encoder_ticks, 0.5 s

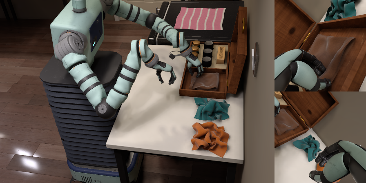R joints 40 37 -7 126 91 -142 88, 480 -222 184, 1 0 -100, 100 9 1, 21, tips 13 23 104, 18 56 105, 3 56 105. L joints 59 30 -51 86 57 -79 63, 582 49 28, 0 0 -100, -94 34 0, 18, tips 13 -24 105, 18 -55 105, 3 -55 105. Torso joints 242. Base. Camera 702 -1385 1087, -23 75 -62, 97 22 -10
2508,2468,1969,3479,3084,436,3048,21,13,23,104,18,56,105,3,56,105,2717,2385,1467,3023,2694,1154,2760,18,13,-24,105,18,-55,105,3,-55,105,242,0,0,2048

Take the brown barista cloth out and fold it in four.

2508,2468,1969,3479,3084,436,3048,20,13,23,104,17,56,105,3,57,105,2714,2384,1466,3021,2690,1158,2759,18,13,-24,105,18,-55,105,3,-55,105,242,0,0,2048
